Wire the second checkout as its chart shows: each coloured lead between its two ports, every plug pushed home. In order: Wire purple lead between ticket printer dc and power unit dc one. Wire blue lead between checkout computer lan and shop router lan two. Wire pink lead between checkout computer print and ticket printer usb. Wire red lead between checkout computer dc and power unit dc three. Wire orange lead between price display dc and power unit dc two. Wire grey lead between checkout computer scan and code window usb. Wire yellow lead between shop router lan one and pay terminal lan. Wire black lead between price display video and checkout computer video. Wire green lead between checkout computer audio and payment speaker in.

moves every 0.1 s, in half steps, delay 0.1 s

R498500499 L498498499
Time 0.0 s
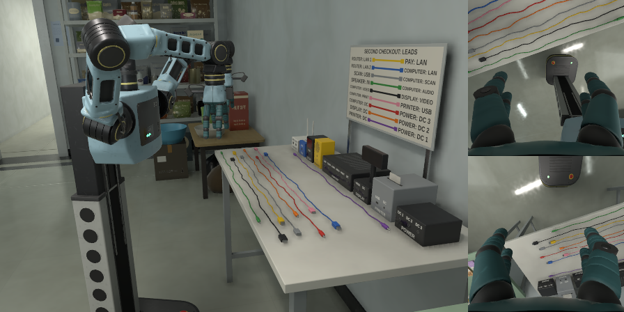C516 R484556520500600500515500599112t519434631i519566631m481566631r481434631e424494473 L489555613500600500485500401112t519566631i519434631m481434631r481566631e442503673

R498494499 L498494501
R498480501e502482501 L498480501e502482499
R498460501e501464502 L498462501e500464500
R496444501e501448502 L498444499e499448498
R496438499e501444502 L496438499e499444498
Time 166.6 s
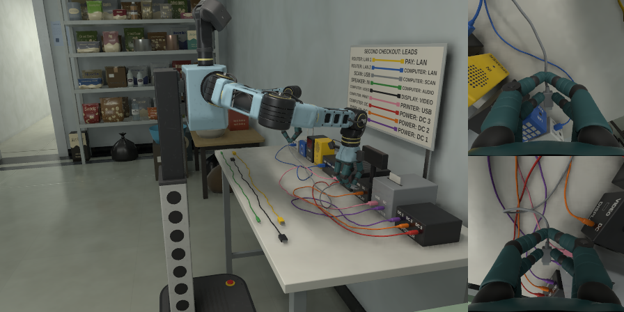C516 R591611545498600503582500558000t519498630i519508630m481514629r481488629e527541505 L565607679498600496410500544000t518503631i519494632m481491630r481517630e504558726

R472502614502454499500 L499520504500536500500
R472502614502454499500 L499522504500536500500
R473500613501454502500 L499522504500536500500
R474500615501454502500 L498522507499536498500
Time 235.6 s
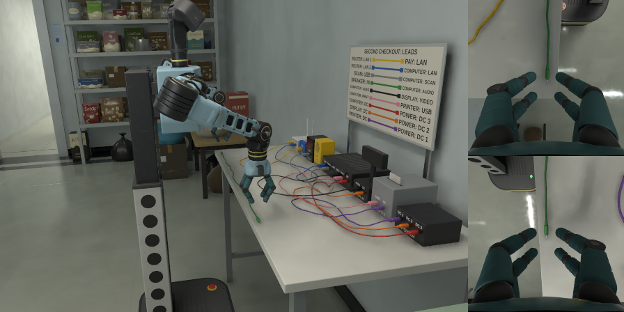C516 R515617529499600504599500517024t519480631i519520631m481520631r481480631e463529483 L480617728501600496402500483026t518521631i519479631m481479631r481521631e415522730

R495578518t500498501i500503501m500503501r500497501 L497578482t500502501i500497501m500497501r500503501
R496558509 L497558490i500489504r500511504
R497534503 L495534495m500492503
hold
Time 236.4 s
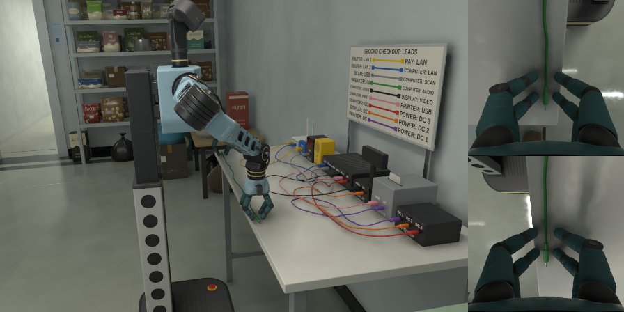C516 R514633533499600504599500517023t519481631i519520631m481518630r481482631e474534484 L480633724501600496402500483023t518519631i519481631m481481631r481518631e423527733

Rm500503501 Lr500503501
Rr500496501
hold
Rt500505500i500495500m500497501r500503501 Lt500495500i500505500m500504500r500496500
hold
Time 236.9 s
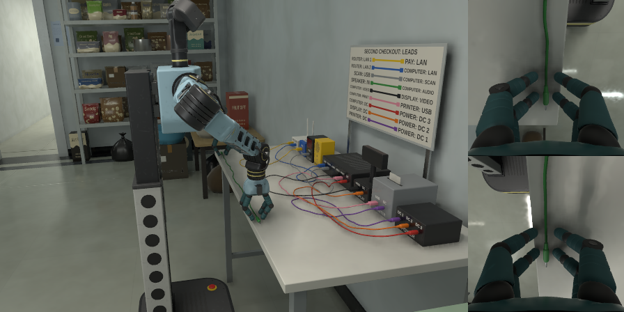C516 R514633533499600504599500517023t519481631i519520631m481518631r481482631e474534484 L480633724501600496402500483023t518519631i519481631m481481631r481519631e423527733

Rt500505500i500495500m500496500r500504500 Lt500495500i500506500m500504500
Rt500505500i500495500m500495500r500506500 Lt500495500i500506500m500504500r500495500
Rt500505500i500495500m500494500r500506500 Lt500495500i500505500m500504500
Rt500505500i500495500 Lt500495500i500506500m500504500r500496500
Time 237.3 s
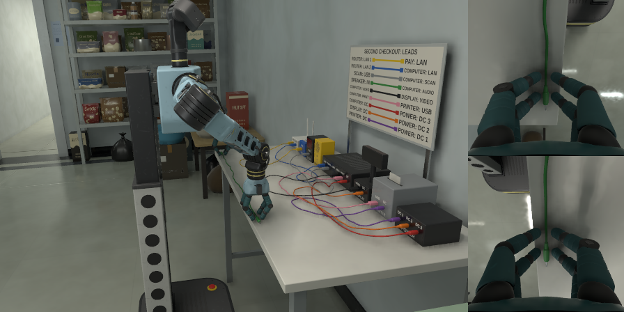C516 R514633533499600504599500517012t519486631i519515631m481516631r481484631e474534484 L480633724501600496402500483011t518514631i519486631m481484631r481516631e423527733

Rt500505500i500495500m500495500r500505500 Lt500495500i500506500m500504500r500496500
Rt500505500i500495500m500495500r500506500 Lt500495500i500506500m500504500r500496500
Rt500505500i500495500m500499500r500501500 Lt500495500i500505500m500504500r500496500
Rt500501500i500498500m500497499r500503499 Lt500494499i500506499m500499500r500501500
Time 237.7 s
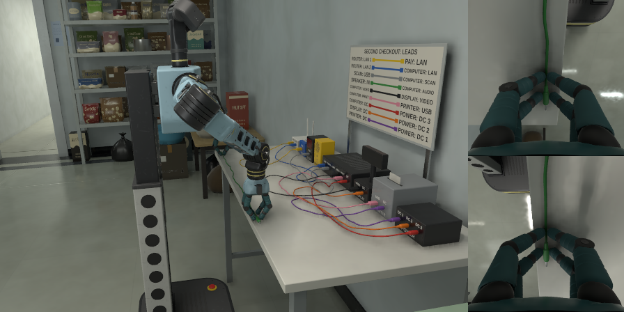C516 R514633533499600504599500517001t519492631i519509631m481513632r481488632e474534484 L480633724501600496402500483000t518508631i519492632m481487631r481513631e423527733

Rt500513493i500480489m500478489r500522489 Lt500493499i500507499
Rt500524485i500465475m500463476r500537476 Lt500497498i500505498m500502499r500498499
Rt500530478i500458462m500455463r500545463 Lt500485492i500522488m500520491r500480491
Ri500459463 Lt500474483i500537472m500536477r500464477
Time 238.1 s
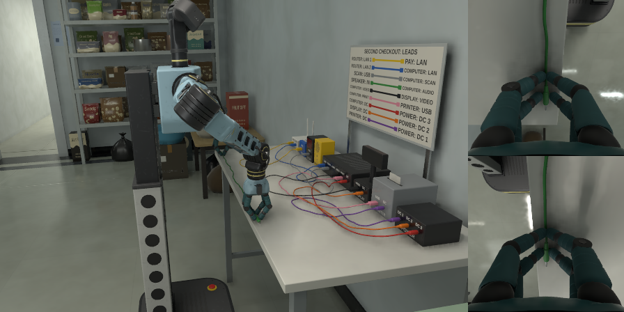C516 R514633533499600504599500517000t519495630i519506631m481511631r481490631e474534484 L480633724501600496402500483000t518507633i519492633m481487631r481513631e423527733

Lt500467476i500545459m500543465r500457465
Ri500460464 Lm500542466
hold
Li500542461r500458466
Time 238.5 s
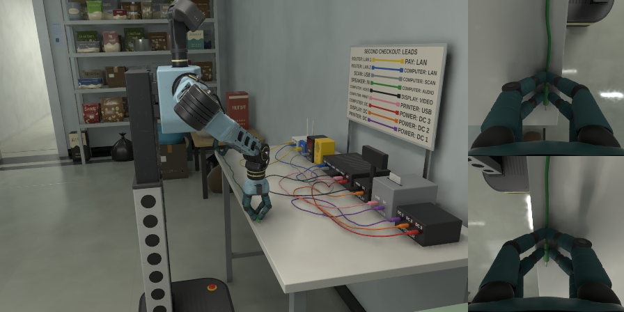C516 R514633533499600504599500517000t519496630i519506630m481510631r481490631e474534484 L480633724501600496402500483000t518505631i519495631m481490630r481510630e423527733

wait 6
R511488501 L511484501
R522472504501500498500 L525466501
R540446510 L547438504
R551428513 L562416506
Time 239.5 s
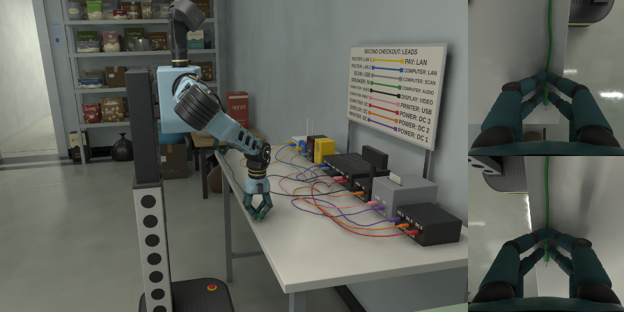C516 R515632534499600504599500517000t519496630i519506630m481510631r481490631e474534484 L481631724500600496402500483000t518505631i519495631m481490630r481510630e423527733

R561414516 L572402507
R567408519 L579396507
R572404521 L583396506
R576404518 L587396501
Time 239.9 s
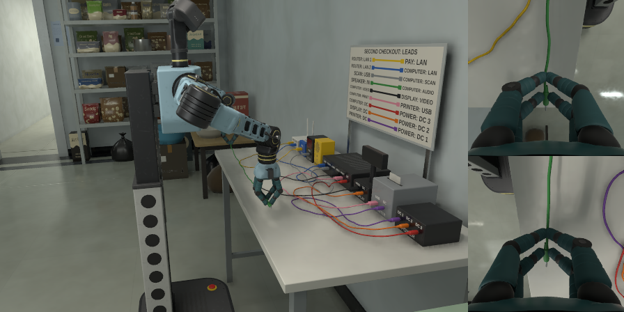C516 R525619536500600504599499517000t519496630i519505630m481510631r481490631e476533484 L493617725501600496402500483000t518505631i519495631m481490630r481510630e424528734

R579406509500496500500 L588404482500502500500
R581412492500494500500 L590416458499504498500t500470478
R579428463500492500500 L583440427499506498500
R573446436500492500500 L575462402500508500500
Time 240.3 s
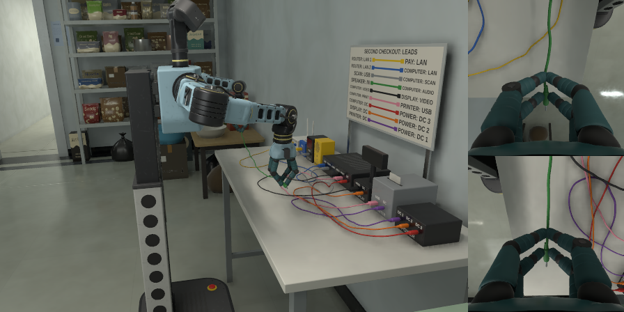C516 R538603538500600504598499518000t519496630i519505630m481510631r481490631e482534485 L507601723500600495401500483000t518505631i519495631m481490630r481510630e432531736

R565468411500492500500 L566482386500508500500
R556486395500492500500 L559494378500508500500e600534493
R552496388 L557498376e602530486
R549500385499494498500 L554500375499508498500
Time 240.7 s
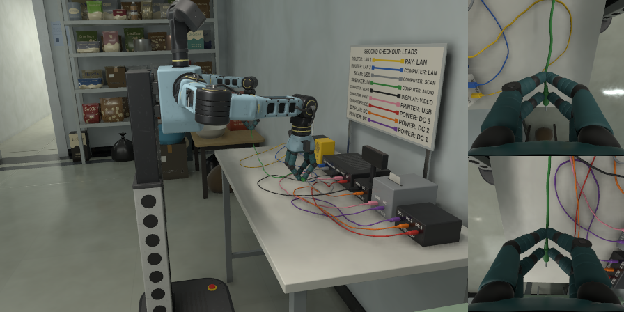C516 R550596525499600505597500523000t519496630i519505630m481510631r481490631e484534486 L519596706500600495401499488000t518505631i519495631m481490630r481510630e448538736

R549502385499492498500 L554500375499508498500
R547502385498492499500 L554502375499508498500
R547502385498492499500 L555502377499508498500
R547502385498492499500 L555502377
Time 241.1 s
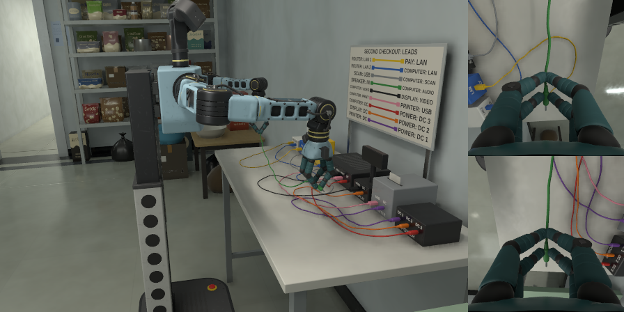C516 R559597506499600506596500527000t519496629i519505630m481510631r481490631e485534486 L529596686500600496400500492000t518504630i519495631m481490630r481510630e466543731

R547502385498492499500 L555500377499506498500
R547502387498492499500e554504522 L555500377498508499500e601512424
R547502387498492499500 L555500377498508499500
R545500392498492499500 L551500384499508498500
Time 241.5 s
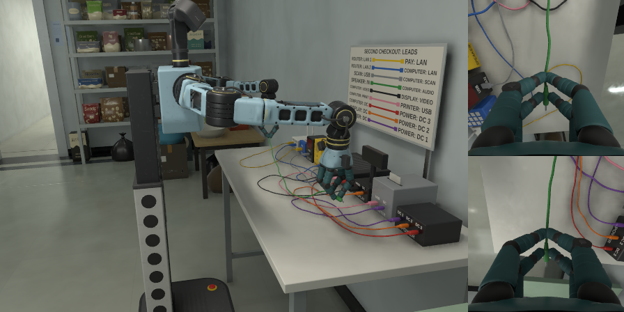C516 R567597487498600506595500531000t519496629i519505630m481510631r481490631e491535489 L539597665500600496400500496000t518504630i519495631m481490630r481510630e484547720

R530498423 L535502418
L517500458
L503500489
L496498501498500499500
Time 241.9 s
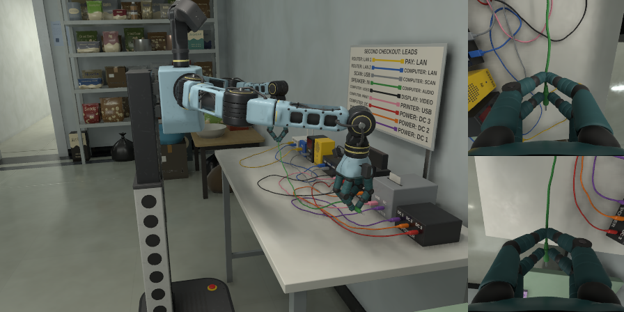C516 R573598473498600506594500535000t519496629i519506630m481510631r481490631e501536494 L546597649500600496400500499000t518504630i519495631m481490630r481510630e495548709

hold
hold
hold
hold
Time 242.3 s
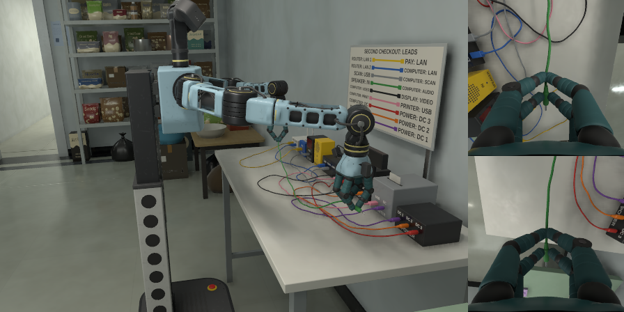C516 R573597473499600505594500535000t519496629i519506630m481510631r481490631e501536494 L546597649500600495400500499000t518504630i519495631m481490630r481510630e495548709

R497500503
hold
hold
R497498503
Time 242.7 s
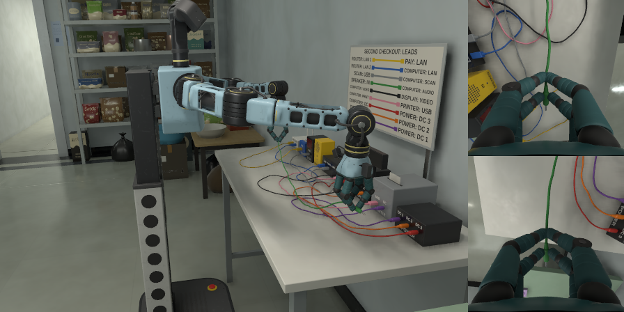C516 R573598473498600505594500535000t519496629i519506630m481510631r481490631e501536494 L546597649500600495400500499000t518504630i519495631m481490630r481510630e495548709

hold
hold
hold
B503500500
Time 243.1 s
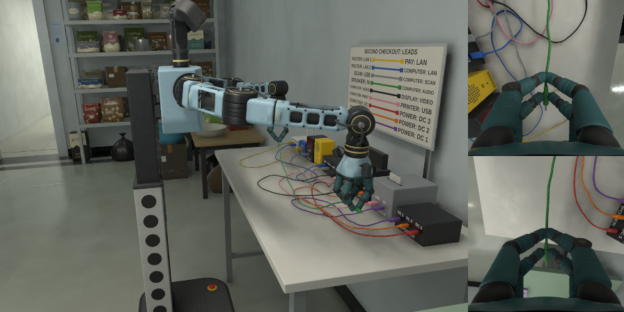C516 R573598473498600505594500535000t519496629i519506630m481510631r481490631e501536494 L546597649500600495400500499000t518504630i519495631m481490630r481510630e495548709

B513500500
B527500501
B538500501
B542500502
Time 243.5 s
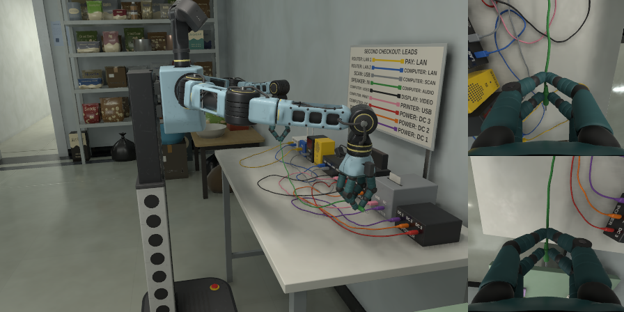C516 R577597473499600505594499535000t519496629i519506630m481510631r481490631e507536495 L550596649501600495400501499000t518504630i519495631m481490630r481510630e500548710

B540499501
B533499501
B520500500
hold
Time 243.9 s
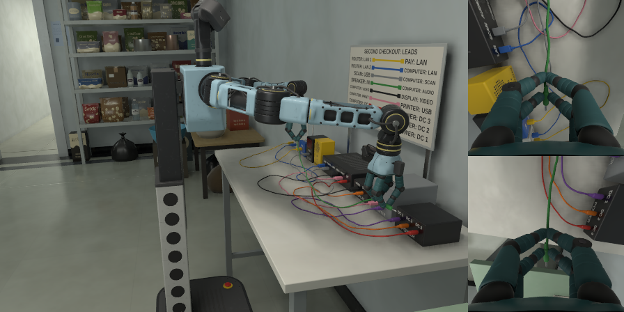C516 R596598477498600505594500535000t519496629i519506630m481510631r481490631e522536498 L568598653499600495400499499000t518504630i519495631m481490630r481510630e516548713

hold
hold
hold
hold
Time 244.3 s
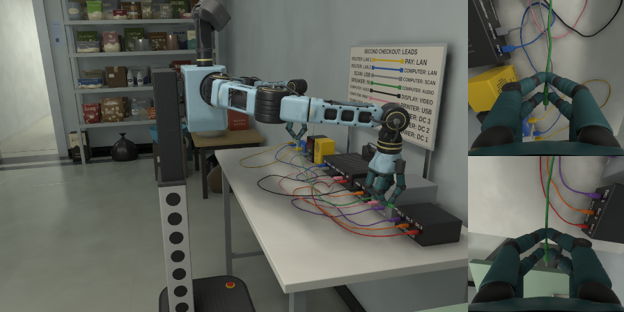C516 R595597477499600505594499535000t519496629i519506630m481510631r481490631e523536498 L567596653501600495400501499000t518504630i519495631m481490630r481510630e517548713

hold
hold
hold
R494496502
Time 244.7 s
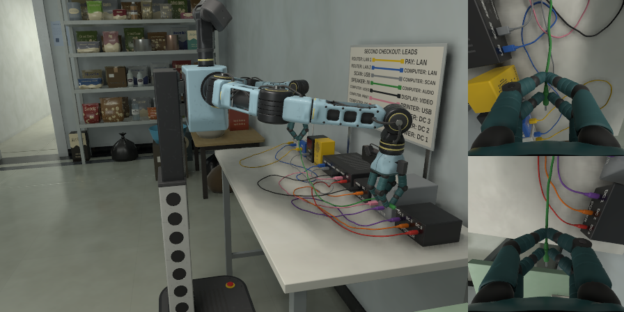C516 R597598477498600505594500535000t519496629i519506630m481510631r481490631e524536498 L569597653500600495400500499000t518504630i519495631m481490630r481510630e517548713

hold
hold
hold
hold
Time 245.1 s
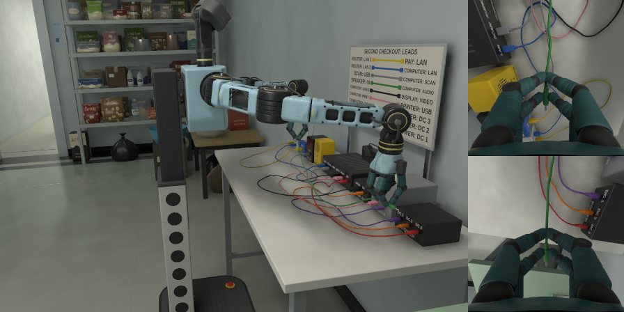C516 R596598477498600505594500535000t519496629i519506630m481510631r481490631e524536499 L569597653500600495400500499000t518504630i519495631m481490630r481510630e517548713

R498514544 L497506503500512500500
R501530585 L497514503500524500500
R504544617 L499520504500532500500
R504546628 L499522504499534498500
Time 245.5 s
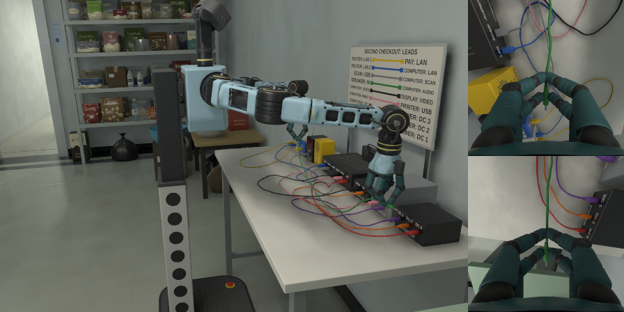C516 R597600483499600504594500535000t519496629i519506630m481510631r481490631e523537498 L568598653500600495400500504000t518504630i519495631m481490630r481510630e517548713

R502544632502494499500 L499522504499536498500
R496538634502488499500 L499520504499536498500
R488528634502476499500 L497520505500536500500
R479518633502464501500 L497520505500536500500
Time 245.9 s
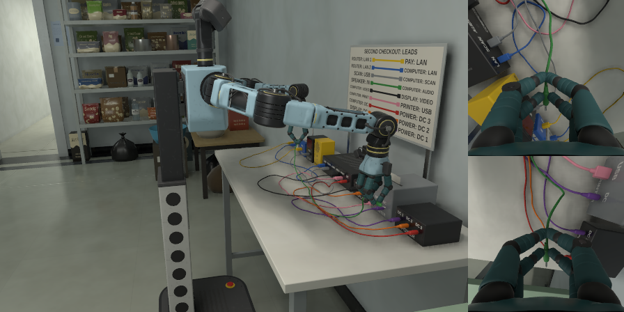C516 R598608504499600504593500537000t519496629i519506630m481510631r481490631e523539498 L569602654499600495403500524000t518504630i519495631m481490630r481510630e517549713

R473510632500456500500e513500509 L497522505500536500500
R468506631500454500500 L497522505500536500500
R468502629500454500500 L497522505500536500500
R468502629502452501500 L497522505500536500500
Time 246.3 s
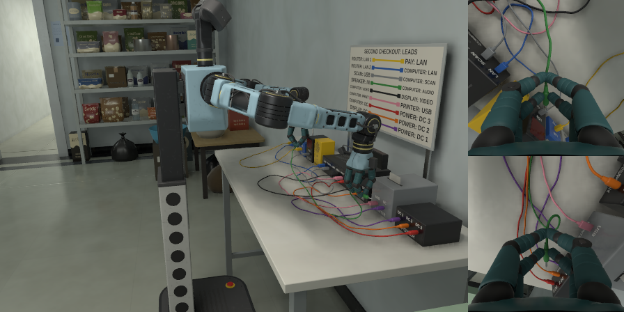C516 R594610525498600503582500557000t519496629i519506630m481510631r481490631e524539499 L569606654498600496410500544000t518504630i519495631m481490630r481510630e517550713

R467502628502452501500 L498522507499536498500
R467502628502452501500 L498522507499536498500
R467500628500454500500 L498522507500536500500
R469500627500454500500e548508545 L498522507500536500500
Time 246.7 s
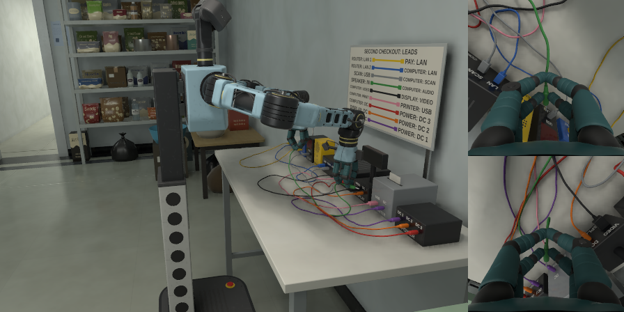C516 R589611546497600503564500577000t519496629i519506630m481510631r481490631e529541502 L569609655497600496421500562000t518504630i519495631m481490630r481510630e517551712

R471500626500454500500e552506552 L500522506500536500500
R471502626502452499500e554508560 L498522507499536498500
R471500626502452499500e554510566 L498522507500536500500
R470500625502452499500 L498522507500536500500
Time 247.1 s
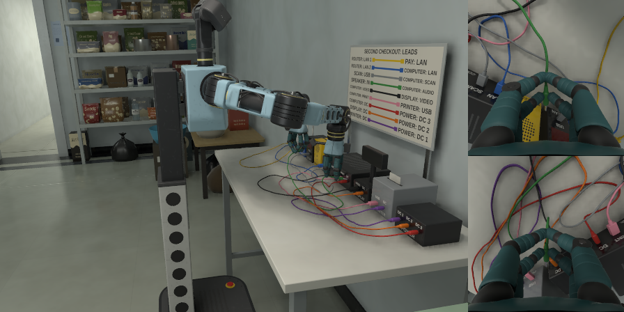C516 R585612568496600502541500591000t519496629i519506630m481510631r481490631e537542510 L569613656497600497436500577000t518504630i519495631m481490630r481510630e517552712

R470500625500454500500 L500520506500536500500
R472502624500454500500 L500520506499536498500
R474508623500454500500 L498522507499536498500
R476516623502454499500 L498522507500536500500
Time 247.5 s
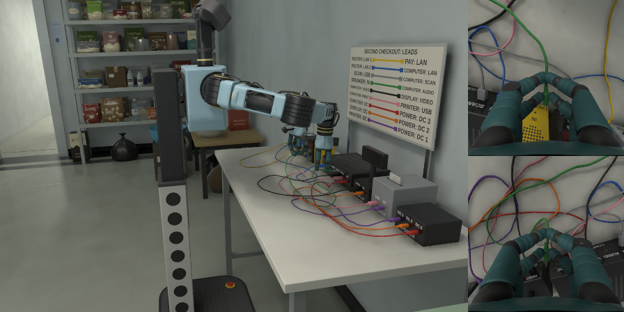C516 R580612588496600500515500599000t519496629i519506630m481510631r481490631e545544523 L569617657496600497454500589000t518504630i519495631m481490630r481510630e517553712

R481534617502454499500e532520599 L498522507500536500500e505498495
R486552608502458499500e524524599 L500522506500534500500
R493562587502470499500 L502528506501528498500
R497562565 L501532504499520498500
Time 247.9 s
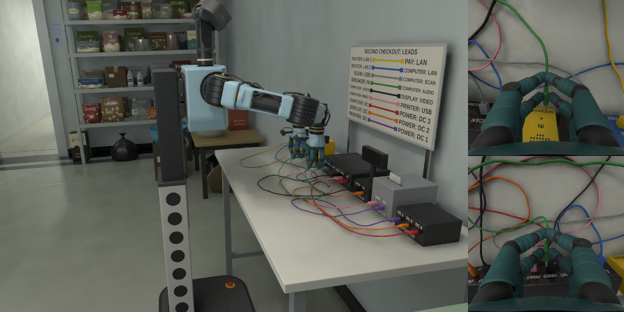C516 R577617608495600499488500599000t519496629i519506630m481510631r481490631e551547539 L569621658495600498473500596000t518504630i519495631m481490630r481510630e517553711

R500544537 L501524502
L500512500500504500500
hold
L497500497
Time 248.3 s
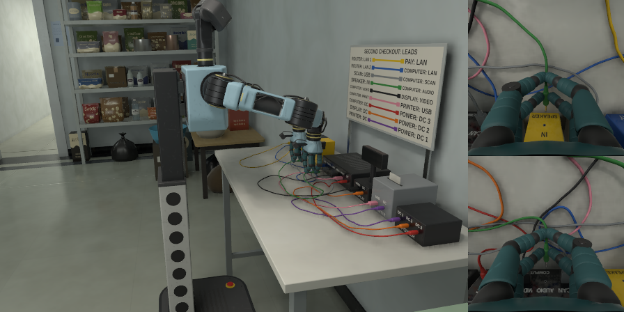C516 R577625617495600499481500598000t519496629i519506630m481510631r481490631e552551548 L570625659496600498481501598000t518504630i519495631m481490630r481510630e517555711

hold
hold
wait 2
R497498497
hold
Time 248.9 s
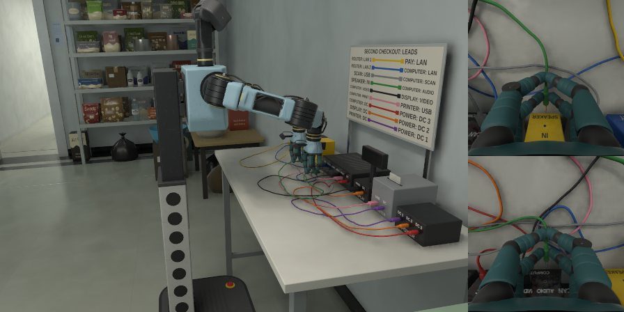C516 R577625617495600499482500598000t519496629i519506630m481510631r481490631e552552548 L570626659496600499481501598000t518504630i519495631m481490630r481510630e517555711

hold
hold
hold
R521500502 L522498504
R543500505 L543500507
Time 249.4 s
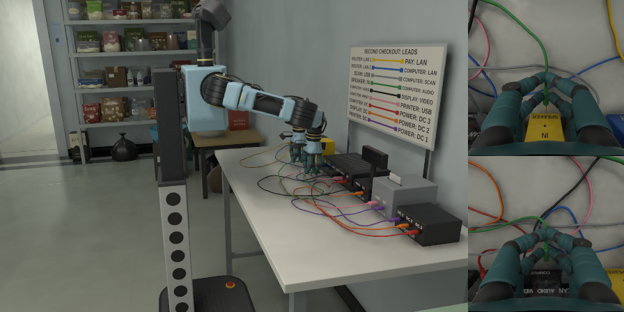C516 R577625617496600500482500598000t519496629i519506630m481510631r481490631e552552548 L570626659496600499481501598000t518504630i519495631m481490630r481510630e517555711

R554500508 L557500509
R548500507 L552500506
R535500505 L539498506
R524498504 L526498503
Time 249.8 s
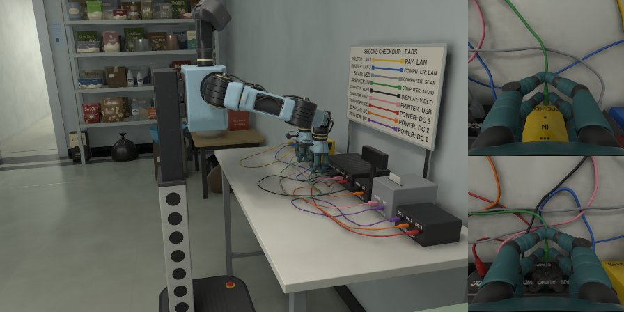C516 R585625618495600499482500598000t519496629i519506630m481510631r481490631e552552552 L578626660495600499481501598000t518504630i519495631m481490630r481510630e520555706

R518498503 L518498503
R515498502 L513498503
R511498501 L509498502
L506498500
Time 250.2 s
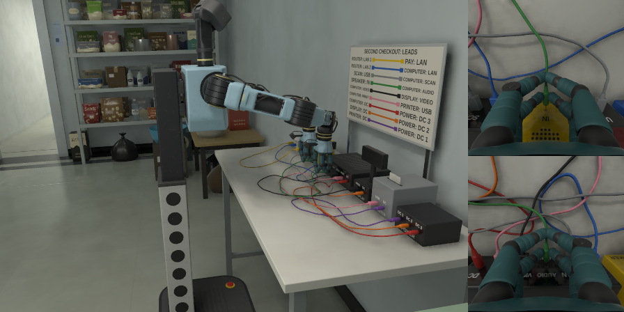C516 R589625618495600499482500598000t519496629i519506630m481510631r481490631e552552555 L582626661495600499481501598000t518504630i519495631m481490630r481510630e521555703

hold
hold
hold
R509500502 L509500502
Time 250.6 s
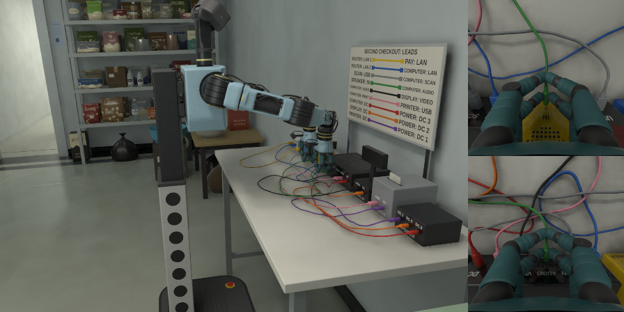C516 R589625618495600499482500598000t519496629i519506630m481510631r481490631e552552556 L582626661495600499481501598000t518504630i519495631m481490630r481510630e522555702

R517500501 L516498504
R522500504 L522498504
R524502504 L524498506
R524502504 L526500505
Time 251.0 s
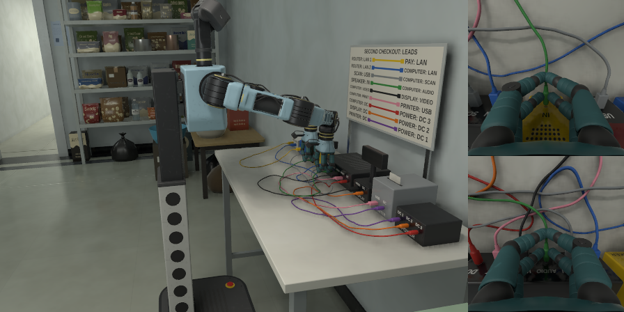C516 R591625619495600499482500598000t519496629i519506630m481510631r481490631e552552558 L583626661495600498481501598000t518504630i519495631m481490630r481510630e523555701

R528502503 L529500507
R526502503
hold
Rm500457464
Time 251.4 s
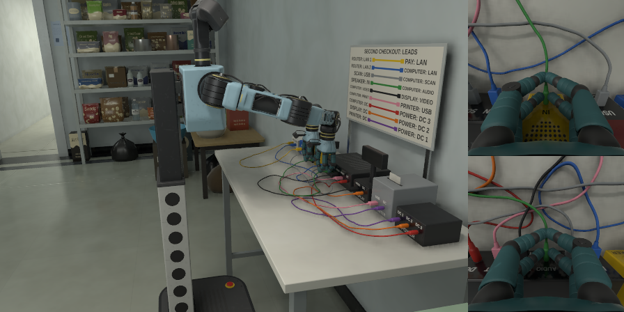C516 R592625619495600499482500598000t519496629i519506630m481510631r481490631e552552560 L585626661495600499482500598000t518504630i519495631m481490630r481510630e524555699

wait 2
R506502500 L504500501
R495502497 L494500500
R493502498 L493500498
R493500498 L494500500
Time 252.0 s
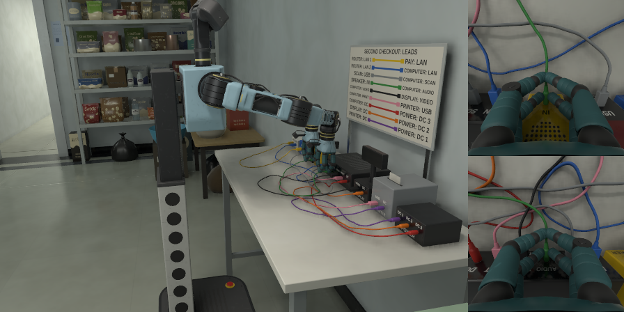C516 R592625619495600499482500598000t519496629i519506630m481510631r481490631e552552559 L584626661495600499481501598000t518504630i519495631m481490630r481510630e523555700

hold
hold
hold
hold
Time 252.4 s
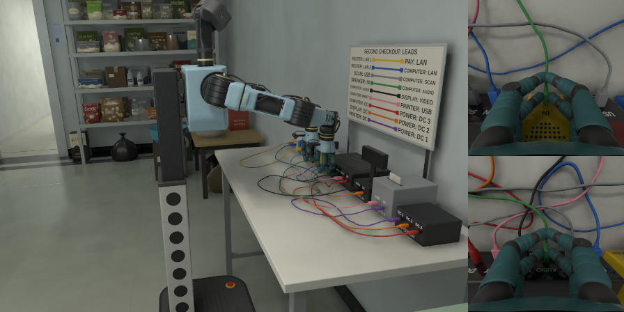C516 R592626619496600500482500598000t519497629i519506630m481510631r481490631e552552557 L584626661496600499481501598000t518504630i519495631m481490630r481510630e523555702

hold
L496498499
L493498498
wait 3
R502498499 L500498500
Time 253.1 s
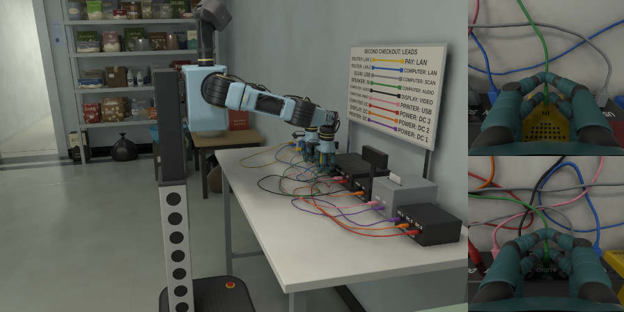C516 R592626619496600500482500598000t519497629i519506630m481510631r481490631e552552557 L584626661496600499481501598000t518504630i519495631m481490630r481510630e522555702

R511498501 L509496502
R515498502 L513496503
R519500503 L518498503
R519500503 L518498503
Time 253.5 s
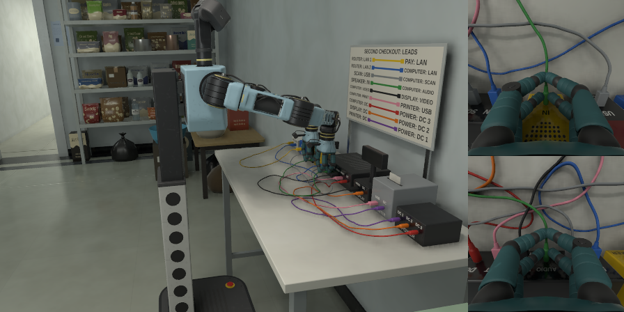C516 R592625619495600499482500598000t519496629i519506630m481510631r481490631e552552558 L584626661495600499482500598000t518504630i519495631m481490630r481510630e523555701

hold
hold
hold
R508500500 L507500502
R500500500 L498500501
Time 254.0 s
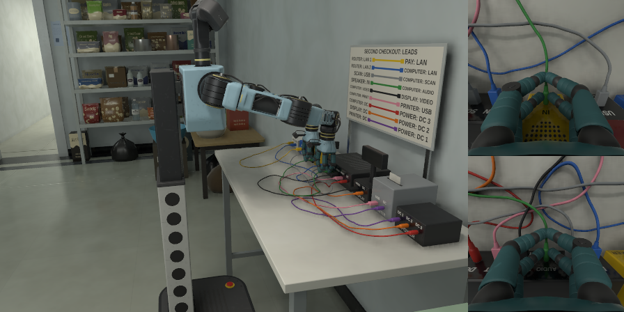C516 R592625619495600499481500598000t519497629i519506630m481510631r481490631e552553560 L584626661495600499482500598000t518504630i519495631m481490630r481510630e523555699

R499500498 L498500501
L498498501
hold
hold
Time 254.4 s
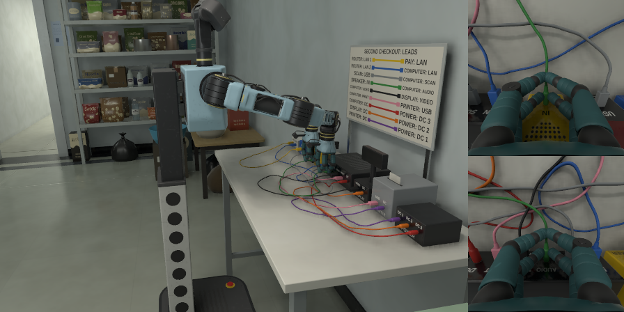C516 R592626619495600499481500598000t519497629i519506630m481510631r481490631e552552558 L584626661495600499482500598000t518504630i519495631m481490630r481510630e523555701

L500498500
hold
Rt500524483i500463469m500460469r500540468 Lt500474482i500539467m500538471r500462471
R504500501t500508494i500481487m500477486r500522486 L502498499t500490492i500520485m500521487r500479487
R504498501t500488501i500507499m500503498r500497498 Lt500511500i500493498m500497499r500503499
Rt500481502i500517501m500512500r500487500 L502496501t500518501i500482500m500487501r500513501
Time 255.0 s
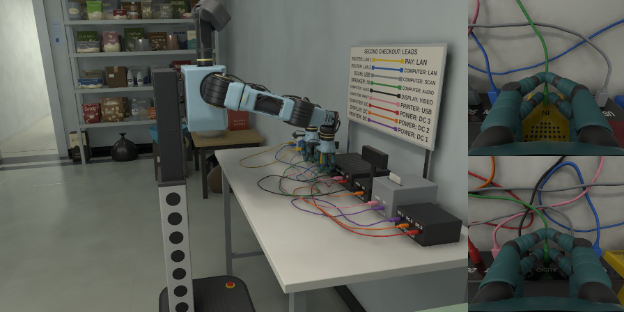C516 R592626619495600499482500598000t519496629i519506630m481511631r481490631e552552558 L584626661496600499481501598000t518505630i519495631m481490630r481510630e523555701

R504496499t500480502i500521501m500514500r500485500e504492505 Lt500520502i500479501m500486501r500514501
R502494499t500488501i500517502m500513501r500486501 L500494500t500512501m500487501r500513501e504492499
R495480497t500496501i500507501m500506501r500494501 L493480498t500504500i500493500m500494500r500505500
R487454497t500501500i500501500m500501500 L487458497502500499500i500499500m500499500r500501500
